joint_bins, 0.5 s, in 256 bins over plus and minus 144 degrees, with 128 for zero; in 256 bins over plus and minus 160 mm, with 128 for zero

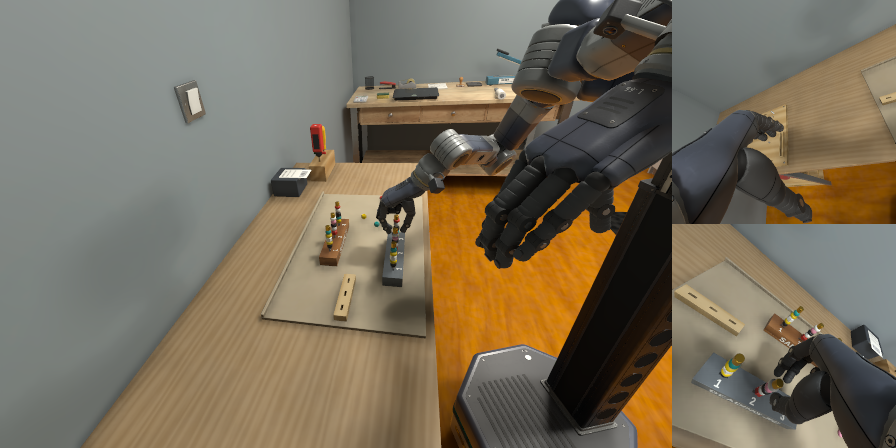R joints 70 29 -95 113 -1 -87 54, 445 -214 921, 0 0 -100, 92 -39 0, 20, tips 15 29 124, 24 64 125, 6 64 126, -10 40 66, -22 39 60. L joints -49 96 61 116 -74 -98 -63, 442 230 1207, 0 0 -100, -100 0 0, 96, tips 15 12 123, 21 -106 124, 4 -106 125, -13 -107 122, -28 -104 102. Torso joints 662. Base. Camera 669 457 1402, -9 -83 -55, -98 15 -8

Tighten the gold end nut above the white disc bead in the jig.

135 135 124 129 142 140 113 52 128 128 128 128 128 128 128 128 128 128 128 128 128 128 128 128 128 128 128 128 128 128 255 128 128 128 128 128 128 128 128 128 128 128 128 128 128 128 128 128 128 128
